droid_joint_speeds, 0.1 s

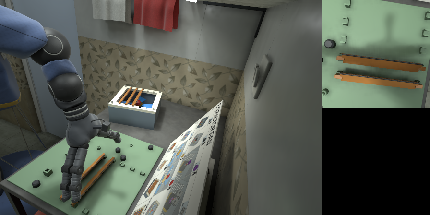R joints 39 133 -62 118 -54 5 -120, 286 -891 66, 15 -27 -95, -85 -53 2, 152, tips 0 -119 156, 15 117 161, -15 118 160. Torso joints 532. Base. Camera 142 -1279 521, 60 62 -50, 75 -65 11

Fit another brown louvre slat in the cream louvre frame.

[0.06, -0.01, -0.10, -0.05, 0.06, 0.03, -0.02, 0.00, 0.000, 0.000, 0.000, 0.000, 0.000, 0.000, 0.000, 0.000, 0.000, 0.000, 0.000, 0.000, 0.00]
